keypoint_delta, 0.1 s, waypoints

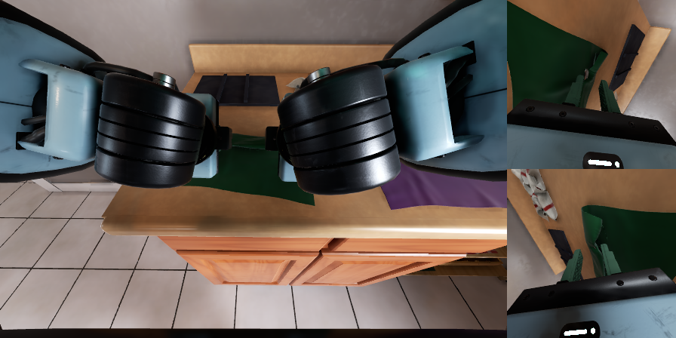R 64 212 261, 2 65 76, -2 76 -64, 35. L -78 216 273, 1 63 78, 4 -78 63, 30. Base. Head 0 49. Camera 1159, 0 75 66, 100 0 0

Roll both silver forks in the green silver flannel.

R500479506500524488500520472 L501481506498522489498522471 B500500500 E501500
